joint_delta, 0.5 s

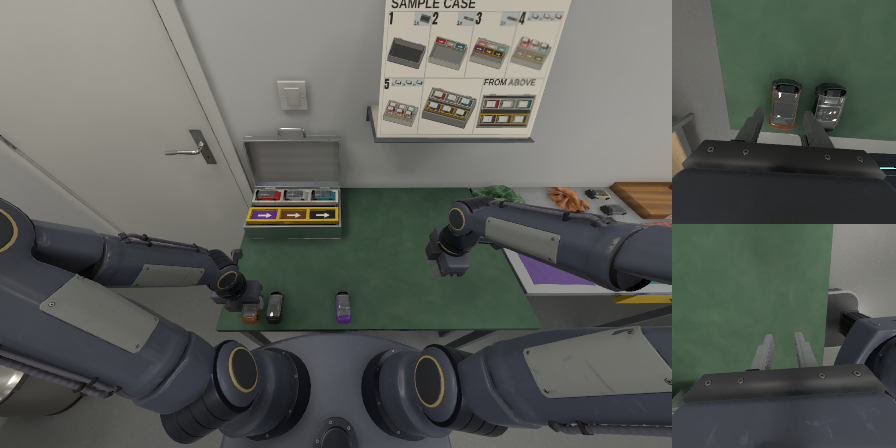R joints 8 3 6 126 -26 54 -77, 319 -262 157, 0 0 -100, -100 0 0, 30. L joints 24 16 13 143 -55 29 -141, 262 255 44, -1 0 -100, 1 -100 0, 57. Torso joints 499. Base. Head 0 52. Camera 47 0 706, 61 0 -79, 0 -100 0

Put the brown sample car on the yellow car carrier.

L479552459501397463577500 B500500500
